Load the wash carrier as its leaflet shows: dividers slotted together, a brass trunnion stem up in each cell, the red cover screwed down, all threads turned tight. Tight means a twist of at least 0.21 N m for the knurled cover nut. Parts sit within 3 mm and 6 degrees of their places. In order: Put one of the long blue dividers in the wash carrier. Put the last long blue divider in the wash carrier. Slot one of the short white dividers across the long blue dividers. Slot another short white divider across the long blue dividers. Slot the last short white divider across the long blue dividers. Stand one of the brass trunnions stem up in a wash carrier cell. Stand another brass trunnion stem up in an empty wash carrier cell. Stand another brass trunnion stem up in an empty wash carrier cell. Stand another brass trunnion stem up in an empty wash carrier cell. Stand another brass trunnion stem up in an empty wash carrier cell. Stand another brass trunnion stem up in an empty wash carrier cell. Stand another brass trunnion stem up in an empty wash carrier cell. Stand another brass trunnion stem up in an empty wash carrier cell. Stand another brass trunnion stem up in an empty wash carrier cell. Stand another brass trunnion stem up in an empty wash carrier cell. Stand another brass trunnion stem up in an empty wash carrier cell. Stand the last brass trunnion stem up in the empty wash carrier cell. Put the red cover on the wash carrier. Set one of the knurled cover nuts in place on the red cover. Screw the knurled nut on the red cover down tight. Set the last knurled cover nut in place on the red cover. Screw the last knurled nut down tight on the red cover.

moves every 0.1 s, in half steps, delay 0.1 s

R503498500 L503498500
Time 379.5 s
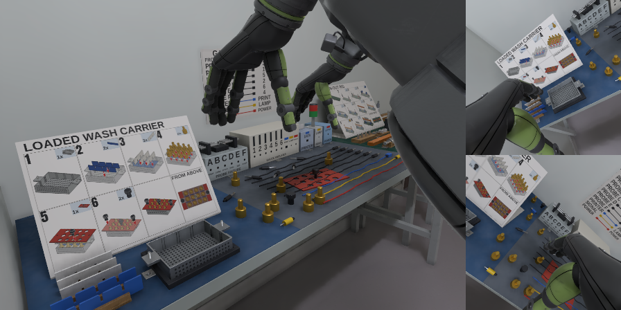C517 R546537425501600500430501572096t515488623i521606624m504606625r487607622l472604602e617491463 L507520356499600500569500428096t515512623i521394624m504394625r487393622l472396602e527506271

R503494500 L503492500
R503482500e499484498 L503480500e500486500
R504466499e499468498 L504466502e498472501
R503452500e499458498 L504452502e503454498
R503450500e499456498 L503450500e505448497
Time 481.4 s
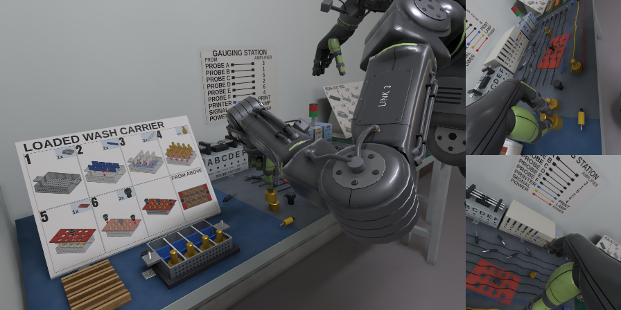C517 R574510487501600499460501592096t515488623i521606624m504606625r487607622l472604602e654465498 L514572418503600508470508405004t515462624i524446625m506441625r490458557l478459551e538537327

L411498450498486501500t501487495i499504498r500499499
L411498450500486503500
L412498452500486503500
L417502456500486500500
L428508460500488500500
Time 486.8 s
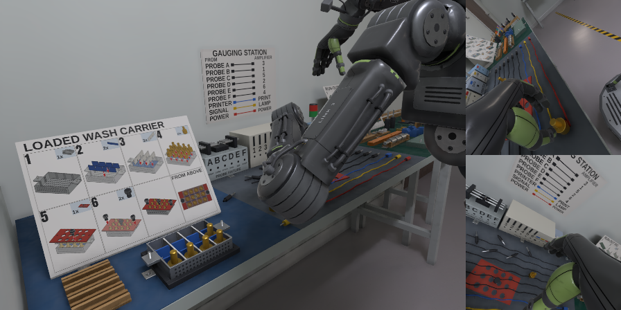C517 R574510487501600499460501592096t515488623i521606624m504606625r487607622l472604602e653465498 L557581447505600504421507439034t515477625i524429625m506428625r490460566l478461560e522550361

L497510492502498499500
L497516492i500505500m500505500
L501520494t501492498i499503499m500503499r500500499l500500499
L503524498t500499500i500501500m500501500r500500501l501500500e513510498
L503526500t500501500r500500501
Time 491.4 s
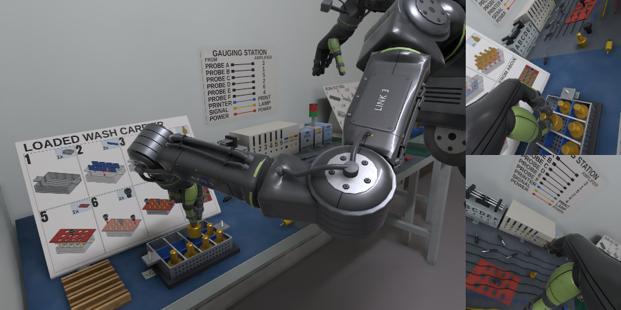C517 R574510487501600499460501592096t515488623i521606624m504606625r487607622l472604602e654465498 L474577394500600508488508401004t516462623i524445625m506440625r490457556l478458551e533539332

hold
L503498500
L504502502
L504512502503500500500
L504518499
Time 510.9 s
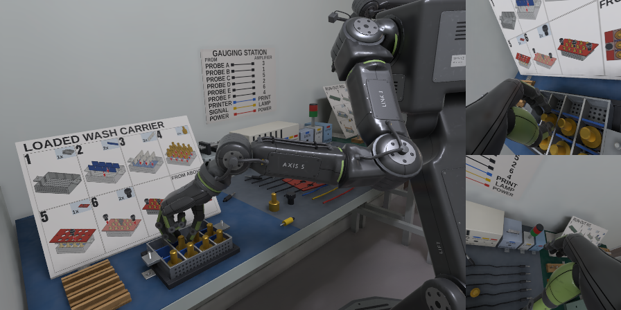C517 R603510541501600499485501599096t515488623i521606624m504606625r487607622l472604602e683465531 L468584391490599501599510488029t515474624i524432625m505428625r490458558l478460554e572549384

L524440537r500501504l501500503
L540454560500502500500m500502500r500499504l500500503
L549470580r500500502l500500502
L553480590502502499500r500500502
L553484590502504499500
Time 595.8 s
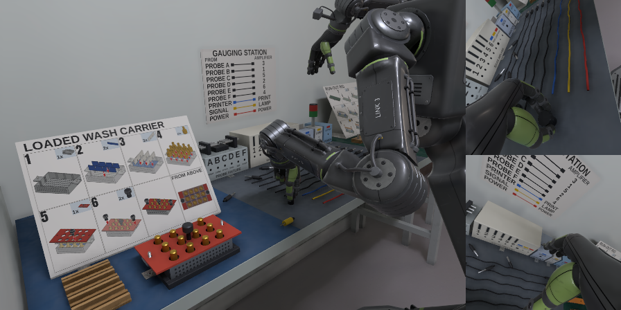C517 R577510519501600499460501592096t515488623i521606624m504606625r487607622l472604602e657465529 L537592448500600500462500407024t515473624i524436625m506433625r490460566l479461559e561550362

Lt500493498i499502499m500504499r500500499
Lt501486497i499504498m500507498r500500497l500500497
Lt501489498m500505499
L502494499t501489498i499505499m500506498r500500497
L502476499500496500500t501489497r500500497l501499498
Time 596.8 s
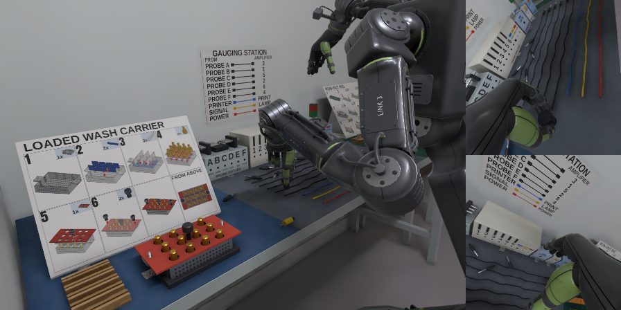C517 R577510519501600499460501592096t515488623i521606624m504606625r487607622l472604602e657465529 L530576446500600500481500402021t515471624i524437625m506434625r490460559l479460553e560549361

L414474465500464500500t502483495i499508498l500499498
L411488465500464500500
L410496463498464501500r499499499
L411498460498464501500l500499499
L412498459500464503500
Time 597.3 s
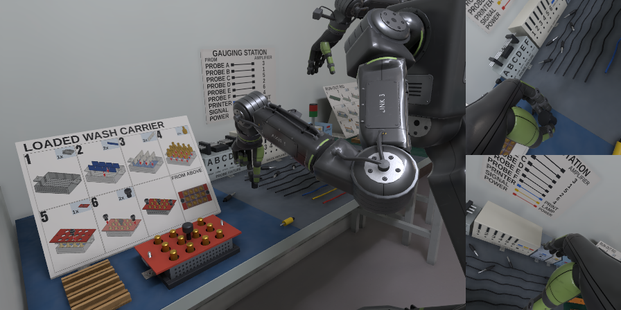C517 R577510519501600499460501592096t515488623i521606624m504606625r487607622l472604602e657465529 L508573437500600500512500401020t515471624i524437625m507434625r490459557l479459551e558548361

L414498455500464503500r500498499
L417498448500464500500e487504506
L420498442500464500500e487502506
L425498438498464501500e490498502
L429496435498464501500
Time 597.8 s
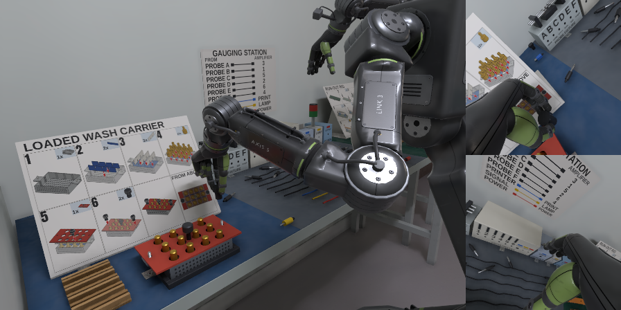C517 R577510519501600499460501592096t515488623i521606624m504606625r487607622l472604602e657465529 L484573422501600501545500411020t515471624i524437625m507434625r490457556l478458551e554548362

L433496430500464503500
L437498425500464503500
L442498421498464501500
L444498420498464501500
L445498419498464501500
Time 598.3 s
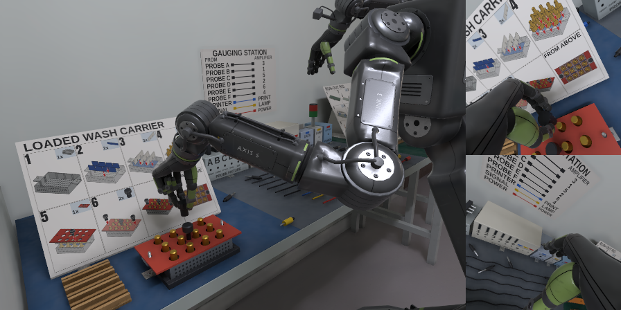C517 R577510519501600499460501592096t515488623i521606624m504606625r487607622l472604602e657465529 L466573402500600501573500432020t515471624i524437625m507434625r490457556l478458551e551547362

L448498419498464501500
L452498421498466501500
L455500429498470501500
L466506445498476501500
L479512466498484501500
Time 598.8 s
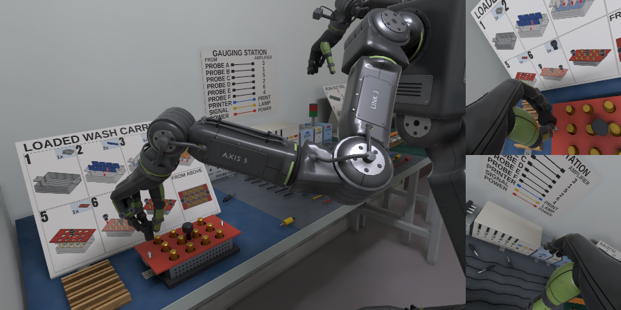C517 R577510519501600499460501592096t515488623i521606624m504606625r487607622l472604602e657465530 L452574380500600501591500459020t515471624i524437625m507434625r490457556l478458551e546544361

L491508484498492501500
hold
L503498500
hold
L506498501
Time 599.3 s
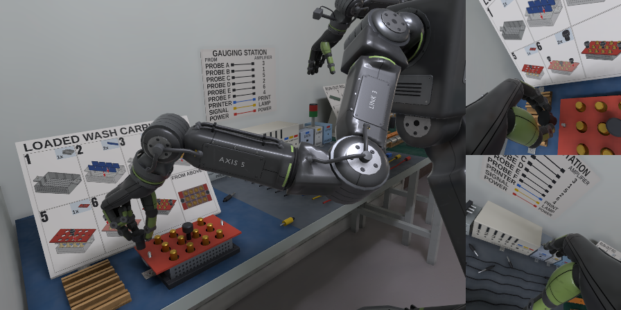C517 R577510519501600499460501592096t515488623i521606624m504606625r487607622l472604602e657465530 L450575378500600500593500463020t515471624i524437625m507434625r490457556l478458551e545544362

L513498505501500502500
L520498508
L517504507501500502500
L511510505
L506508501t502484495m499510496
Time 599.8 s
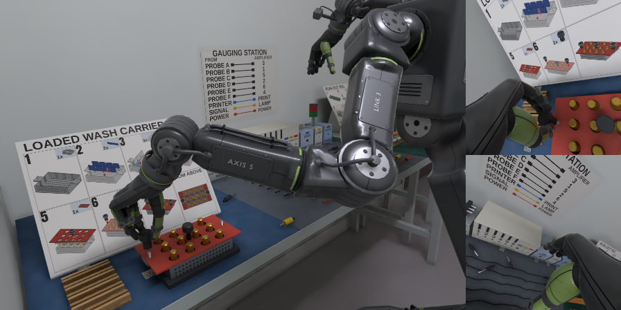C517 R577510519501600499460501592096t515488623i521606624m504606625r487607622l472604602e657465530 L453577379499600501593501463020t515471624i524437625m507434625r490457556l478458551e549546362

L503504500
hold
hold
L502498499
hold
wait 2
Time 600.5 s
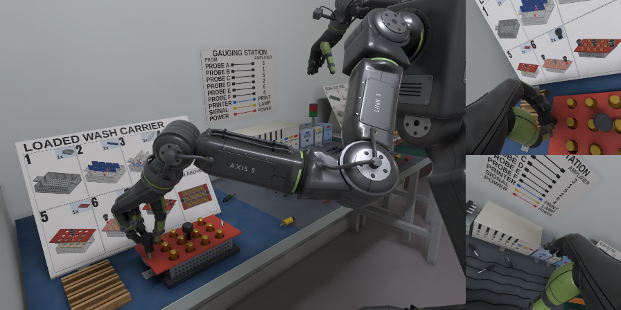C517 R577510519501600499460501592096t515488623i521606624m504606625r487607622l472604602e657465529 L453578379499600501593501463020t516471624i524437625m506435625r490457556l478458551e549546362

L500498500
L500500500
L503502500
L503502500
L503502500501500502500
L502502499
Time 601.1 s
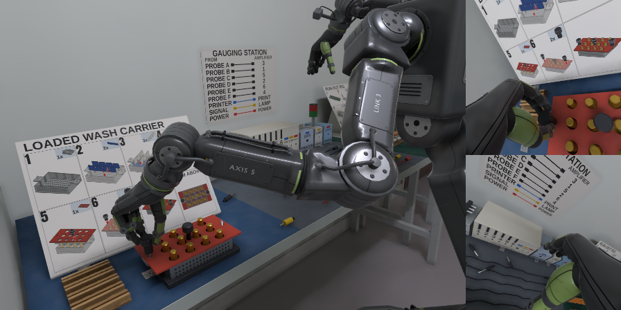C517 R577510519501600499460501592096t515488623i521606624m504606625r487607622l472604602e657465530 L453579379499600501593502463020t516471624i524437625m506435625r490457556l478458551e549547363

L502502499
L503500500
hold
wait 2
L502500499499500498500t501482494
L499502498499504498500i499509497m500510496
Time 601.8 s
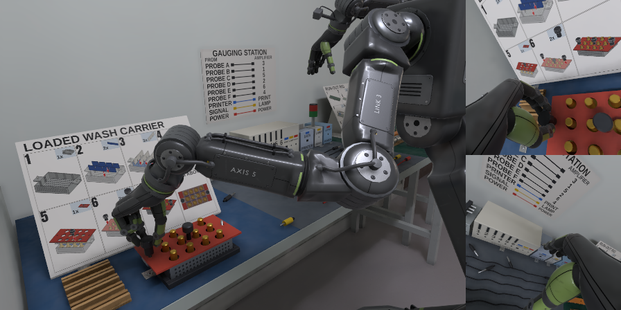C517 R577510519501600499460501592096t515488623i521606624m504606625r487607622l472604602e657465530 L453580379499600501593502463020t516471624i524437625m506435625r490457556l478458551e550547363

L499500498497518500500
L500498500498536501500
L500496497500560500500
L500496497500582500500
L502496499500592500500
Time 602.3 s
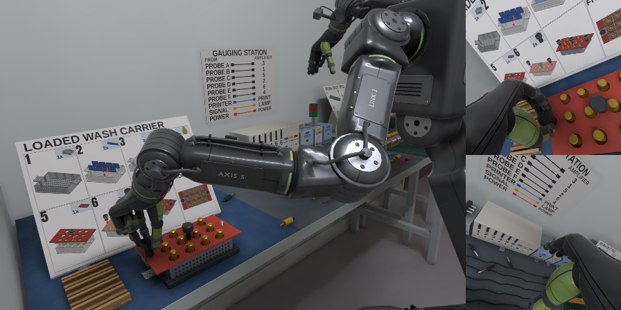C517 R577510519501600499460501592096t515488623i521606624m504606625r487607622l472604602e657465529 L453581379500600500568500427020t517471624i525437625m506435625r490457556l478458551e542540361

L500496500500594500500
L500496500501594502500
L500496500501590502500t498481494
L500496500500564500500
L500496500500536500500
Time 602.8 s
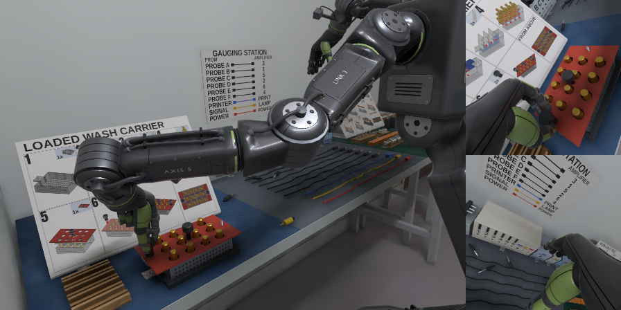C517 R577510519501600499460501592096t515488623i521606624m504606625r487607622l472604602e657465529 L453581379499600501496501400020t517471624i525437625m506435625r490457556l478458551e521526368

L501496502500524500500
L501496502500522500500
L501496502500522500500
L501496502500522500500
L501496502500522500500
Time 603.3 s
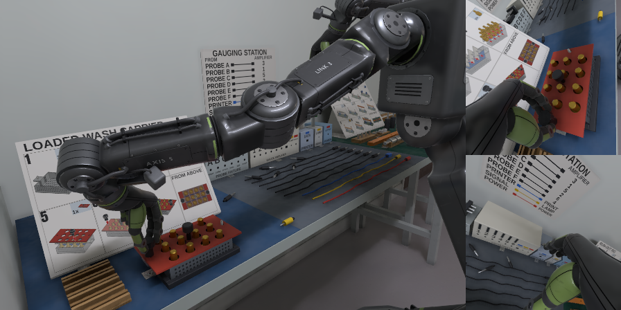C517 R577510519501600499460501592096t515488623i521606624m504606625r487607622l472604602e657465529 L453581379500600501475501403020t517471624i525437625m506435625r490457556l478458551e513520374

L502500506500524500500
L502496503501518502500e460460558
L503494500501508502500
hold
L502494503498502501500
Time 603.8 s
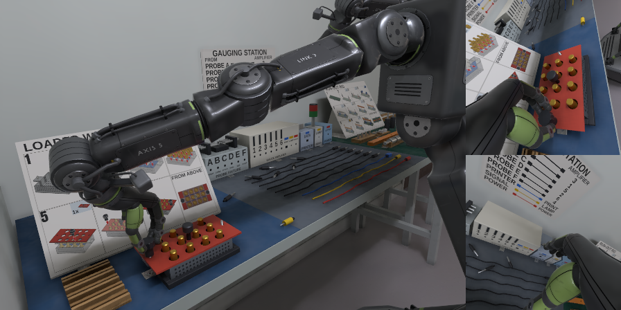C517 R577511519501600499460501592096t515488623i521606624m504606625r487607622l472604602e657465529 L453581378500600501464501407020t517471624i525437625m506435625r490457556l478458551e506513384

hold
hold
L501496502501498502500t498489497i499505499m500506498
L503496500t500498500i500501500m500501500e506506491
L503496500500496500500t500502500i500498500m500498500e513510484
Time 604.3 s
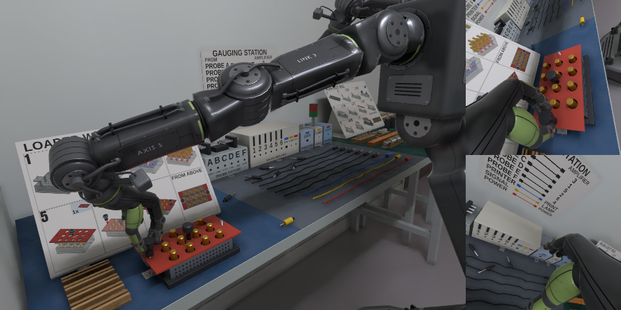C517 R577510519501600499460501592096t515488623i521606624m504606625r487607622l472604602e657465529 L453581378499600501464501407021t517471624i525436626m507435625r490457556l478458551e506514383

L503498500498496501500t500504500i500497500m500497500e515516477
L503500500492494503500t499506500i500493500m500494500r500501501l500501501e534528454
L508498501486492505500t498506500i499492500r500501502
L514496500483492504500t498503500r500502506l501502505
L513494501485490506500i499498500r500501504l500501504
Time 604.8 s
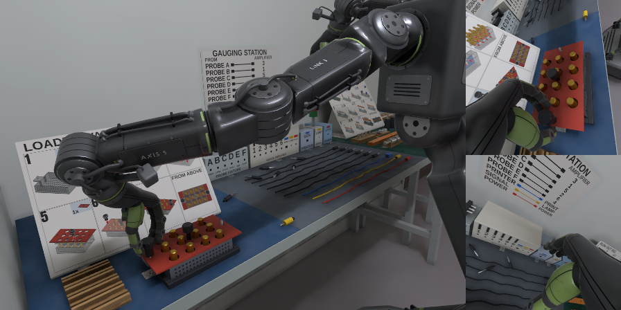C517 R577511519501600499460501592096t515488623i521606624m504606625r487607622l472604602e657465530 L453581378498600492469491405036t516478624i525427626m507428626r490458558l478459552e516521371

L510496503485490506500i499501500r500501507l501501506e525504470
L506498501491492504500l500501504
L503498500498492501500r500501504l501501503
hold
Lr500500501l500500501
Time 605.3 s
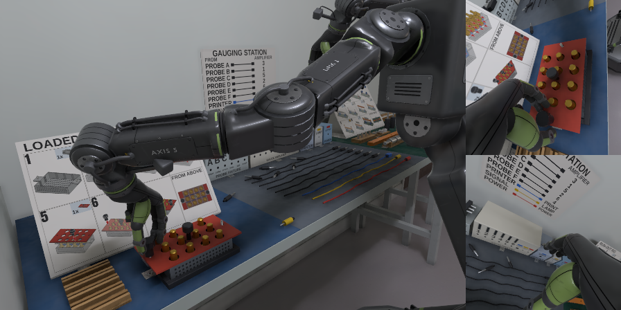C517 R577510519501600499460501592096t515488623i521606624m504606625r487607622l472604602e657465530 L454581378496599484477484404035t515478624i524428625m507428626r490460565l479461559e520522366

Ll500500501
hold
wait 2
L500494503498502501500t500495500i500505500m500506500
L497492507497504502500
Li500506500m500506500
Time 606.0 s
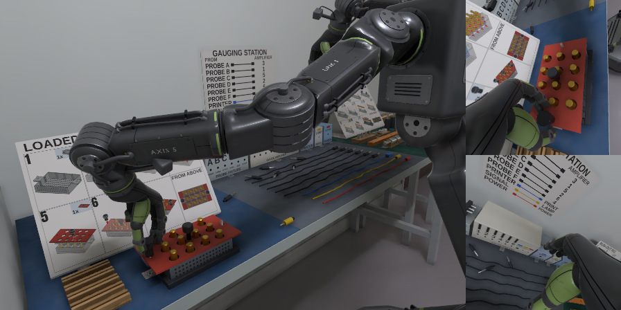C517 R577510519501600499460501592096t515488623i521606624m504606625r487607622l472604602e657465530 L453580379495598483476483405028t515475624i524432626m507432626r490460566l479461560e520521366

Lt500496500i500506500m500506500
L503496500501502502500t500501500i500506500m500506500
L503496500501504502500i500506500m500501500
Lt500492498i499503499m499504498r500500499l500500499
L503498498500504500500t501483496i499505498m499507497r500500497l501500497
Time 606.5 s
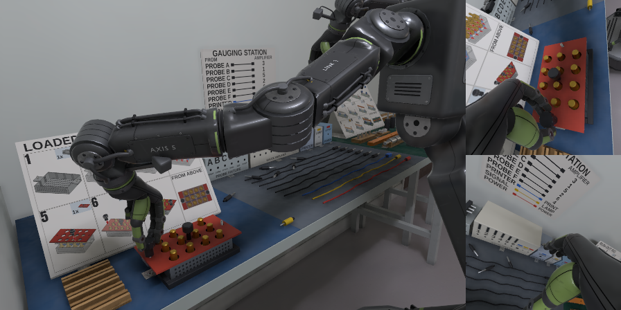C517 R577510519501600499460501592096t515488623i521606624m504606625r487607622l472604602e657465530 L453580379494598484474483405024t515475624i524437626m507435626r490460566l479461559e520521366

L503498498500514500500t501480495i499507497m499508496
L502496499500530500500t501485496i499506497m500507497r500500497
L504498499500558500500i499507498m500508497r500500497l501500497
L504498499500582500500t500485496i498508498
L504496499500590500500t499484496r500500497
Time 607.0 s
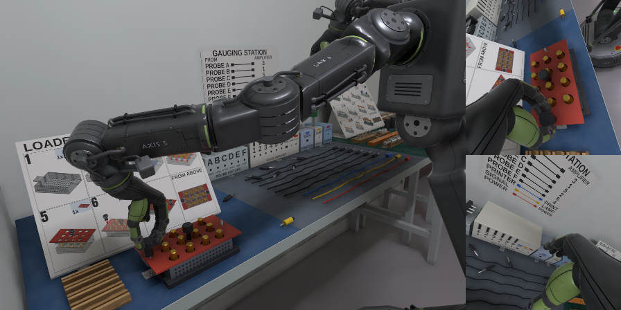C517 R577510519501600499460501592096t515488623i521606624m504606625r487607622l472604602e657465530 L453580379489598487444483419022t517473624i524437625m506436625r490460562l479461555e516519370

L504496499498592501500t499482495i499510497m500509497r500500497l500500498
L503496498500594500500t499480494i499511497m500510496l500500498
L503496498500588500500r500499497l500499498
L504496499500554500500
Lt499481494l500499499
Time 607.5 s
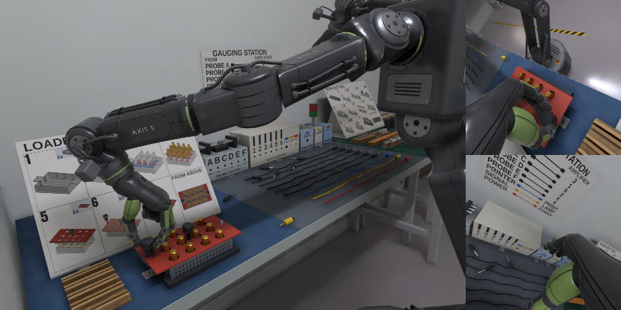C517 R577511519501600499460501592096t515488623i521606624m504606625r487607622l472604602e657465530 L453580379482598499402482488021t516472624i525437626m507436626r491459557l479460552e509514378

hold
Lt498483495i498510497m499510496r499499499l500499499
Lt499486496i498508497m499508497
Lt500495499i499503499m500503499r500499500
Lt500501500i500499500m501499500r501501501l500501501
L504498502501498502500t500503500i500497500m501497500
L503498500501494502500t500505500i500495500m500495500
L504498499500480500500t499507500i500492500m500493500r500501502l500500503
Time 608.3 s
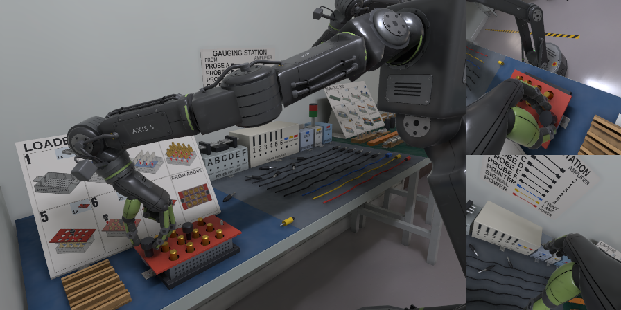C517 R577510519501600499460501592096t515488623i521606624m504606625r487607622l472604602e657465530 L453580379482598499402482488026t517475624i525434626m507433626r491459557l478460552e509514378

L504496499500462500500t499503500i499493500r499500506l500501503
L506496501500430500500t499501500i499497500m500498500r499500505
L506498501498400501500r500501503l501501504e519514475
L504498499498388501500r500500502l501500504
L503496500500386500500i500501500r500500502
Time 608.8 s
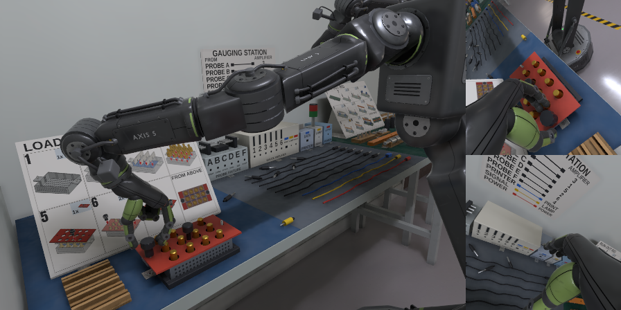C517 R577511519501600499460501592096t515488623i521606624m504606625r487607622l472604602e657465530 L453581379486598488428482433036t516479624i523427626m507428626r490460563l479461557e513517373

L503496500501386502500r500500502
L502498499500386500500r500500502l500500501e564536448
L500498500500386500500
L500496500500386500500
L500496500500388500500
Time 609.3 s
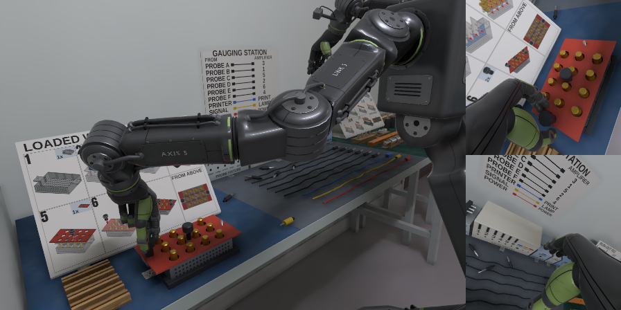C517 R577510519501600499460501592096t515488623i521606624m504606625r487607622l472604602e657465530 L453581379504598483526482405036t516479624i524428626m507428626r490460566l479461559e530527359

L500498500500390503500e555546488
L502498499500392503500
L502498499500392500500
L502498499500390500500e518532512
L502498499500390500500
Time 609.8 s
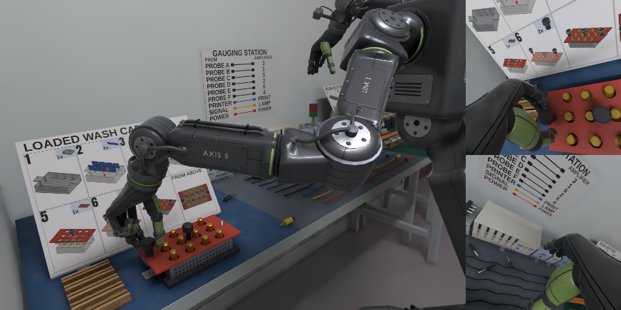C517 R577510519501600499460501592096t515488623i521606624m504606625r487607622l472604602e657465530 L453580379517598495595482475036t516479624i524428626m507428626r490460566l479461559e542538358

L502498499500390500500
L502498499500386500500
L503500498500388500500
L503498498499390498500e457508543
L504498499500388497500
